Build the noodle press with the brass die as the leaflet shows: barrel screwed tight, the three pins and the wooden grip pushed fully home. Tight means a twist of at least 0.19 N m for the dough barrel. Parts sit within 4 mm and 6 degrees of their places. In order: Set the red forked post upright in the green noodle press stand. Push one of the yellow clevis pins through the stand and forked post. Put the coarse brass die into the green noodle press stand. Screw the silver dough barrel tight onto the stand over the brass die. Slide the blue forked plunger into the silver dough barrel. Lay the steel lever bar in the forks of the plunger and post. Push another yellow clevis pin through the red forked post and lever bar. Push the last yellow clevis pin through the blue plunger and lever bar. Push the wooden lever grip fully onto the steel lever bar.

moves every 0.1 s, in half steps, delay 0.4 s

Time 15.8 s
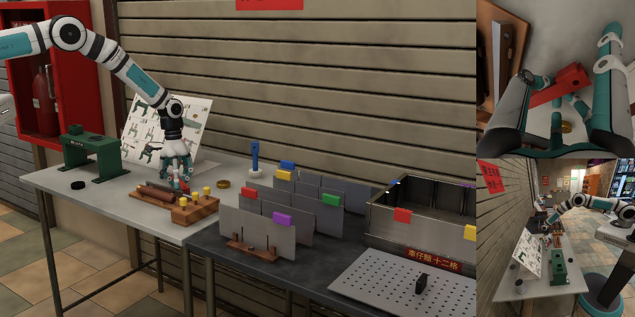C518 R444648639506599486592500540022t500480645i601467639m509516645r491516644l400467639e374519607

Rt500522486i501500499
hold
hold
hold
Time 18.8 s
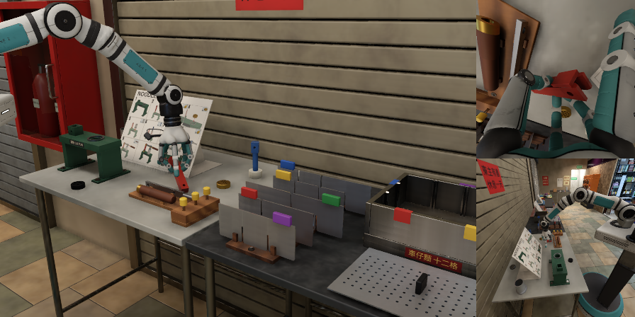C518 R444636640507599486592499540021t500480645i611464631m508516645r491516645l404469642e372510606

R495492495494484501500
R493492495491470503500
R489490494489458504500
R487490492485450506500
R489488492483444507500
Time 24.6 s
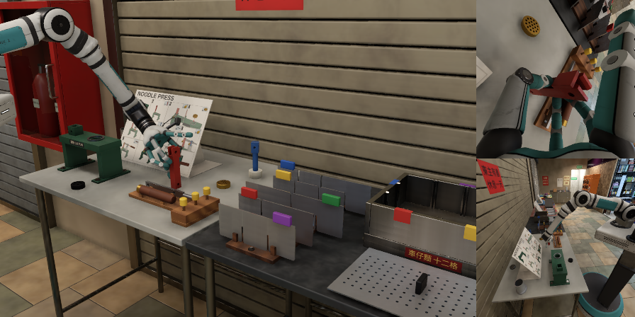C518 R440629637557559444430499428033t500473642i611464631m511520645r488520645l404469642e359514624

Rm507507503r494507503
Rt500501502i505499495m505505502
Rr498502501
Ri504498495
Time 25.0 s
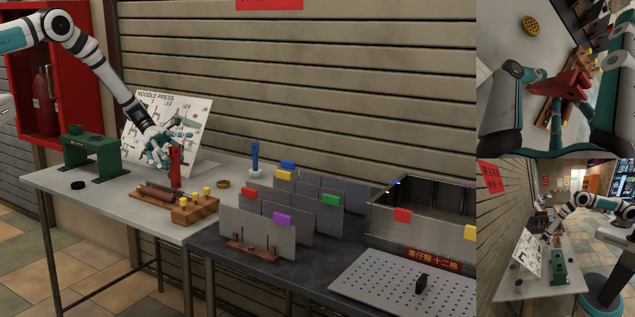C518 R441629637557559444430499428052t500463645i612463630m518526645r482527645l404469642e359514624

Ri504498495
Ri504498495
R496496499
R489486506
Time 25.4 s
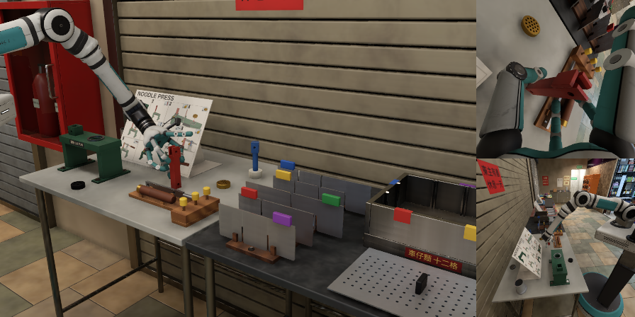C518 R440629637557559444430499428057t500463646i614463627m521530646r479530646l404469642e359514624

R482474513i505499495
R474462522
R469454525i503499496
R472440524i501500499
R477432518
R484442512i502499498
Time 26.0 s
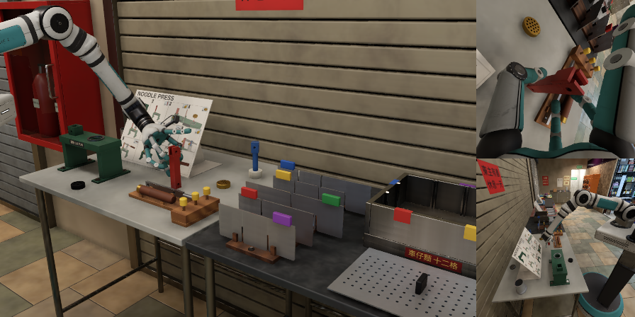C518 R438625639557559444431499428057t500464646i616462625m521530646r479530646l404469642e356510625

R491458505i501500499
R496478501
R498490500i499500501
hold
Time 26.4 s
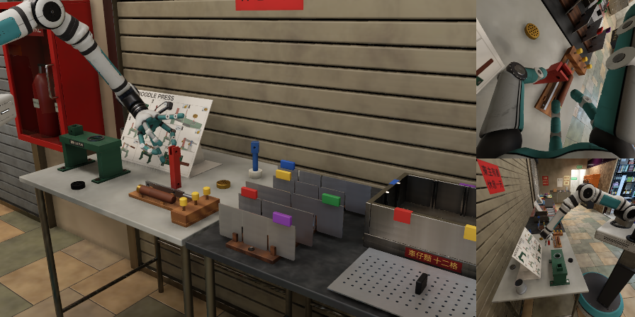C518 R432613645558560444431499428057t500464646i617462624m521530646r479530646l404469642e351501624

hold
R498500498505506495500i495502505m500499500r500499500l483494487
R498500498512514488500t500503499i495502505m499498499r501498499l484495488
R496502497524524478500t500501500i496501504m500499500r500499500l486495488
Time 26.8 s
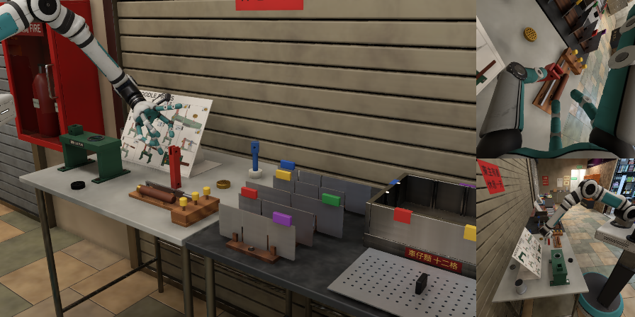C518 R432609645557560444431499428057t500464646i617462624m521530646r479530646l404469642e350499624

R496502497535534469500t500502500i498501502m499499500r501498500l495498495
R498502498542542464500t500499501i500500501m500500501r500500501l498499497
R498504500547548461500l496499496
R498506500548550457500t500499500l496499496
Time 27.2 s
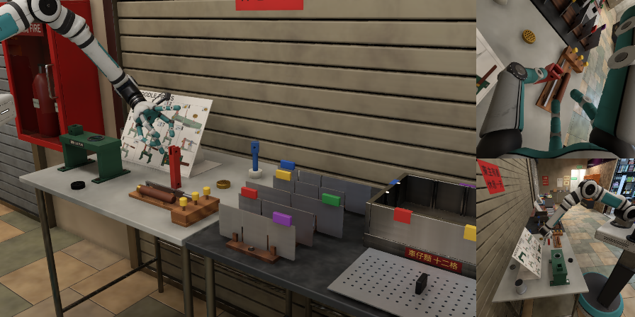C518 R432609645557560444424513437055t500465646i613463629m521529646r479529646l389464631e350500624

R498504498548550457500
R498504498547550459500i501500499
R498504500547550459500
R498504500547550459500
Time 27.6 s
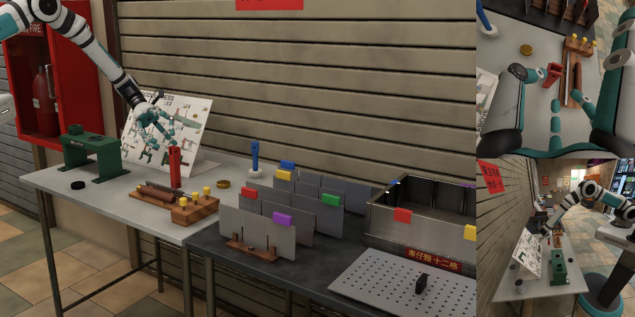C518 R432611646556562445420557483055t500464647i612464630m521529647r479529647l390464632e351500624

R498504500547552459500
R498502500547554459500i502499498
R498504500547552461500
R498504500547552461500
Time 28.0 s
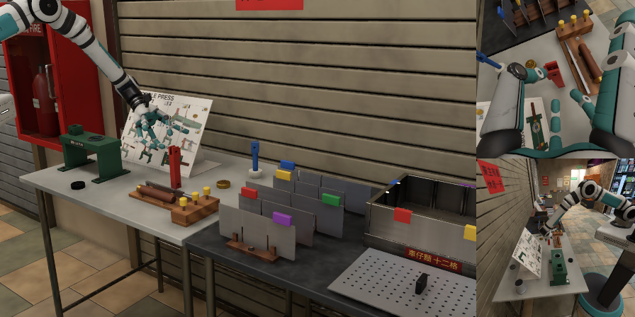C518 R432612646555564446440575529055t500464646i611464631m521529647r479529647l390464632e351500623

R496504497547554461500i500500499
R496502497547554461500
R498502500547554461500
R498504500545554463500i504499497
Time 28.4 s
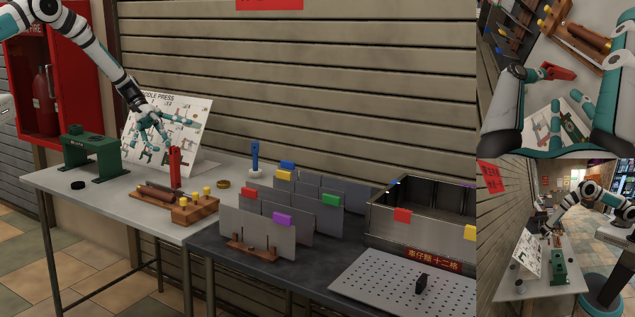C518 R432614646553567448491565575055t500464646i613463629m521529647r479529647l390464632e352500623

R500506498545554463500i504499496
R503508494542552466500
R506512491535546471500i501500499
R508514489524530480500
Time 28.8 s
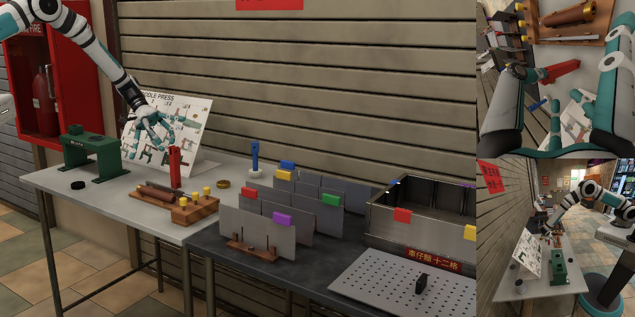C518 R432615646552569450535536587055t500464646i610464632m521529647r479529647l390464632e352499623

R508514489512514490500
R506508491505504497500
R501502494502500498500
hold
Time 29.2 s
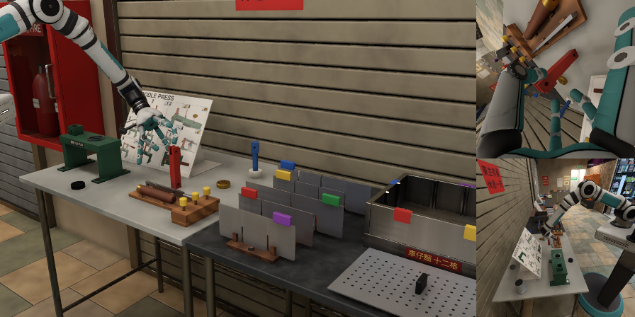C518 R433618645551571451567503575055t500464646i613464629m521529647r479529647l390464632e353501622

R498498500500500500500
hold
R498498498
R499498496t500501500m499499500r501499500l497499497
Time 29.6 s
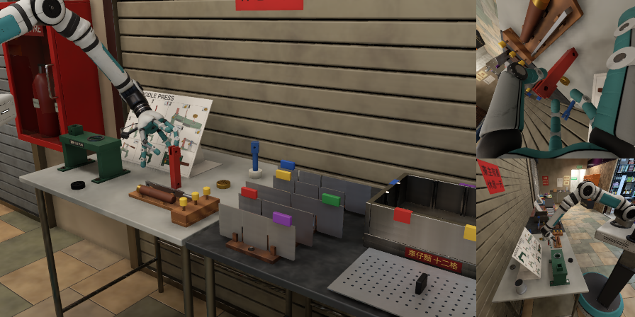C518 R434620644552571452568500573055t500464646i613464629m521529647r479529647l390464632e354501622

R503506492t500503499i499500501m498497499r502497499
R508514487500498500500t500501500i500499500m499499500r501499500
R515524480l498499498
R520530475500498498500
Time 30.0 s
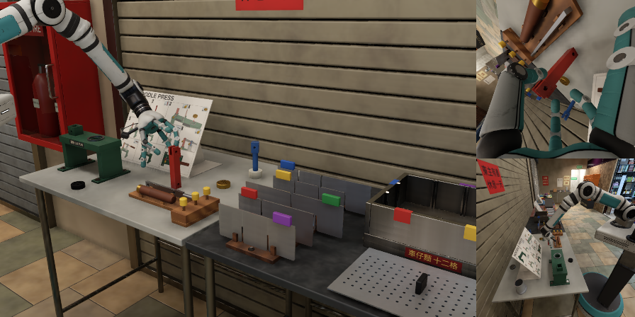C518 R434620644551571452568500573055t500464646i613464629m521529647r479529647l390464632e354502622

R520528477
R515522482500498500500i500501500l496499496
R512516486
R508512487
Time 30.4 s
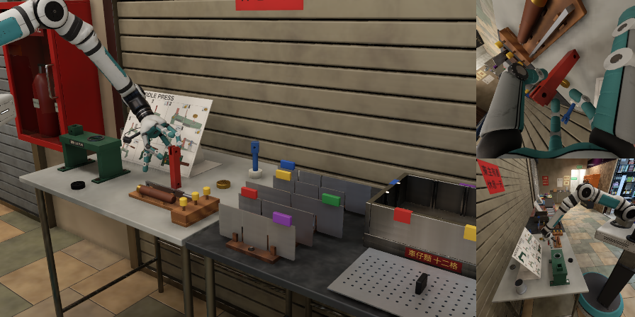C518 R438626640552571452567500574052t500465646i613463629m520528647r480527647l391464632e357505621

R503506492i502499498
hold
hold
Ri501500499
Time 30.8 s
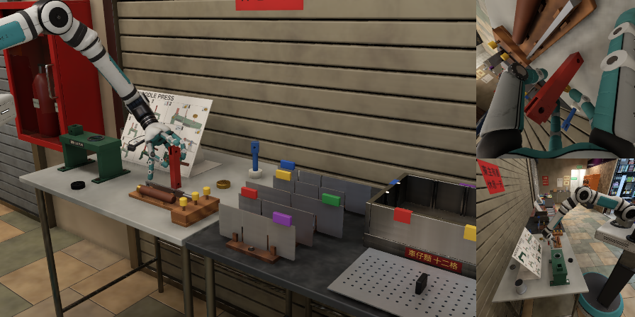C518 R441630638552571452567501574053t500465646i611464631m520528647r480527647l390464632e360509620

Rt500501500m499498500r501498500l497499497
Rt500505500m497495500r503495500
Rt500508500m495493500r505493500
Rt500510500i502499498m494491500r507491500
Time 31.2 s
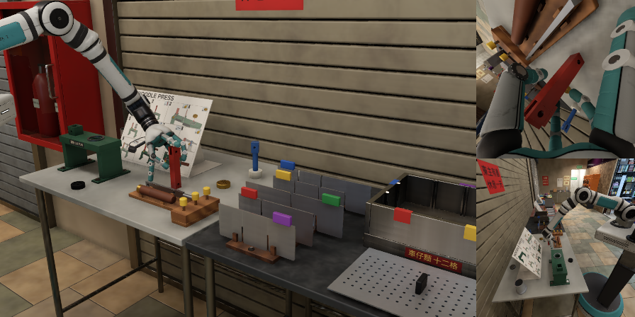C518 R441630638552571453567500574053t500465646i613463629m520528647r480527647l390465632e360509620

Rt500511500m493491500r507491500
Rt500511500r504495499
Rt500505500m499499499r501499499
Rt500504498m497495497r503495497
